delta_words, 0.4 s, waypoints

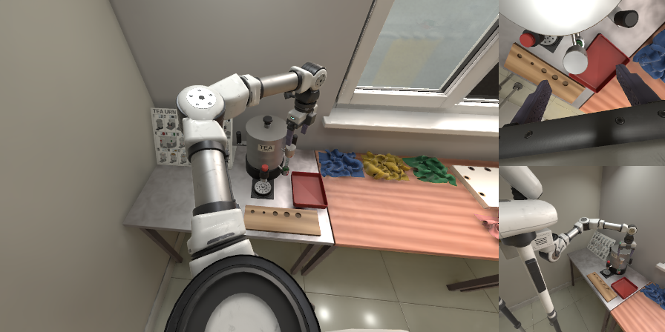R 183 442 550, -1 100 0, 71 1 70, 90. Base. Camera 743, 0 74 67, 100 0 0

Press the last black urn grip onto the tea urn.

done
